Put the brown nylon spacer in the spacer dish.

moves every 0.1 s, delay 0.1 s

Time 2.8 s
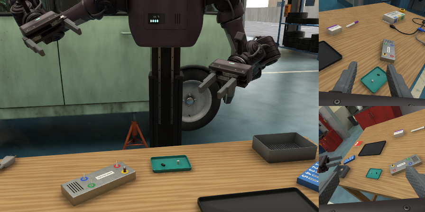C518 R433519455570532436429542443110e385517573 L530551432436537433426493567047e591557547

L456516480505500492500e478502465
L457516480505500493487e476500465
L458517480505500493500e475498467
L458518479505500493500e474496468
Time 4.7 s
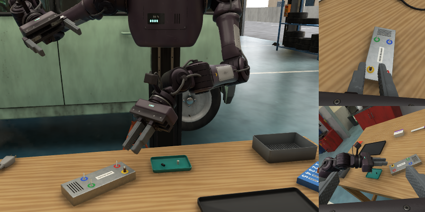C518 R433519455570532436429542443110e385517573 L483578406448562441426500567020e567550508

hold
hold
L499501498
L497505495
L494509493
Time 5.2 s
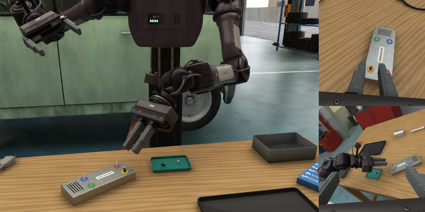C518 R433519455570532436429542443110e385517573 L483578407448562441426500567020e567550508

L493512493500499500500e494493490
L494513494e497492488
L496513495
L498510497
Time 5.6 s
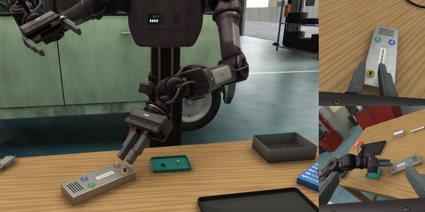C518 R433519455570532436429542443110e385517573 L480583403448562441425500566020e566548504

L499506499
hold
L501500501
L501499501500500500480
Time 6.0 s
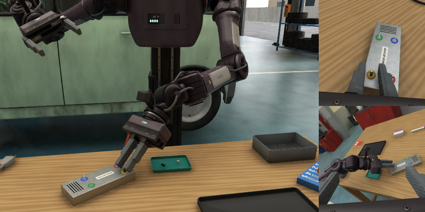C518 R433519455570532436429542443110e385517573 L479587401448562441425500566020e564547503

hold
hold
hold
hold
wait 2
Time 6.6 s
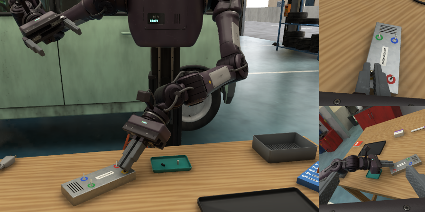C518 R433519455570532436429542443110e385517573 L479587401448562441425500566005e564547503

hold
L501495501
L501490501
L501486501
L502484501
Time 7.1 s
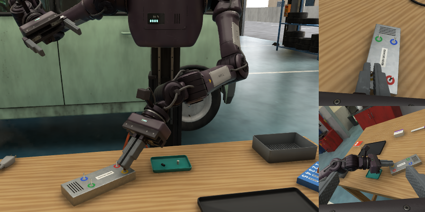C518 R433519455570532436429542443110e385517573 L478585401448562441425500566005e565547503

L507481505500499500500
L514481511501497500500
L525487520501494500500
L536493526501490500500e524515527
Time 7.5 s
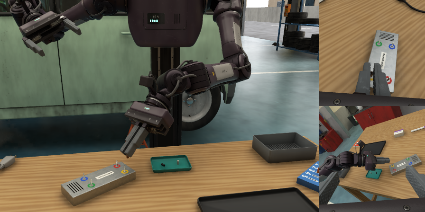C518 R433519455570532436429542443110e385517573 L481577404450562440424500564005e568548504

L541499530501486500500
L540505530501485499500
L533514525501487499500
L525521518501490500500
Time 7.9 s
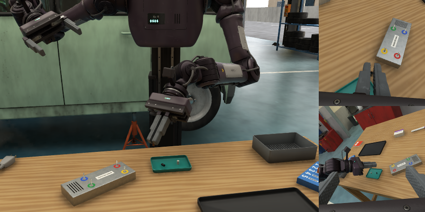C518 R433519455570532436429542443110e385517573 L498577416462564433413500549005e581553517

L514522511501494500500
R501499501 L505517504500497499500e501501505
L502510501e497501502
Le499501500
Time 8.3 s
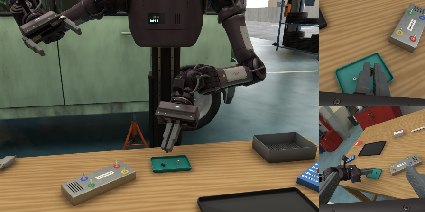C518 R433519455570532436429542443110e385517573 L505585421469565430408500540005e586554522

hold
hold
L501502500
L500507500
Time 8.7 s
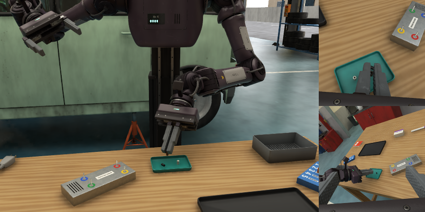C518 R433519455570532436429542443110e385517573 L505586421470565430408500540005e586554523

L500509500500500501500
L501509500
L501507501
L501505501500500500510
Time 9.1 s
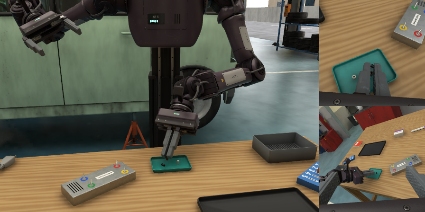C518 R433519455570532436429542443110e385517573 L505590420470565430408499540005e586554523

L501503501500500500508
hold
hold
hold
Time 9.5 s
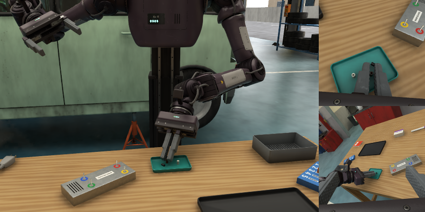C518 R433519455570532436429542443110e385517573 L505592420469565430408499540015e586554523

hold
hold
hold
L502491503
L503483506500500500518
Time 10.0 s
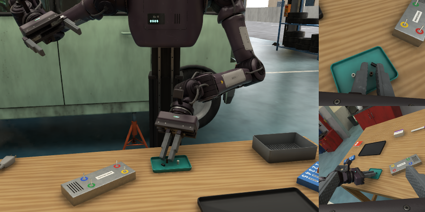C518 R433519455570532436429542443110e385517573 L505592420469565430408499540013e586554523

L506474512
L508467517500500500540e508500509
L510464521500500500540e507501512
L510467522500500500540e506501513
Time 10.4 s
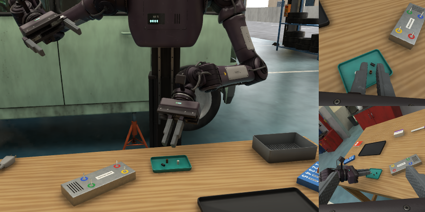C518 R433519455570532436429542443110e385517573 L507581425469564430408499540021e590554525

L508475518500500500531e504501510
L506484513e501502507
L503492507e499502503
L502497502e499501500
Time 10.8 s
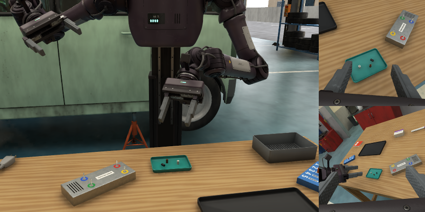C518 R433519455570532436429542443110e385517573 L510570432469564430408499540067e592554530

Le499500499
hold
hold
hold
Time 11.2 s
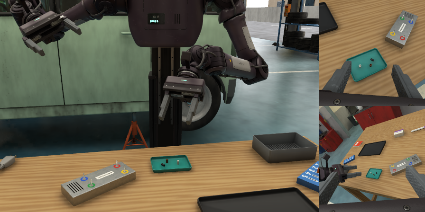C518 R433519455570532436429542443110e385517573 L510569433469565430408499540067e592554530

hold
hold
hold
hold
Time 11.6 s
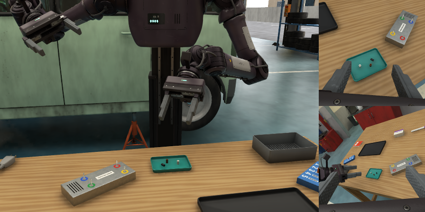C518 R433519455570532436429542443110e385517573 L510569433469565430408499540067e592554530

hold
hold
hold
hold
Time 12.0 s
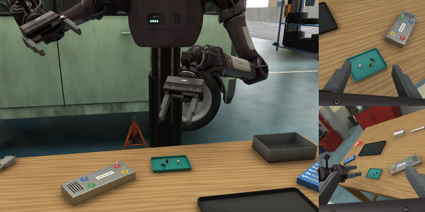C518 R433519455570532436429542443110e385517573 L510569433469565430408499540067e592554530

done
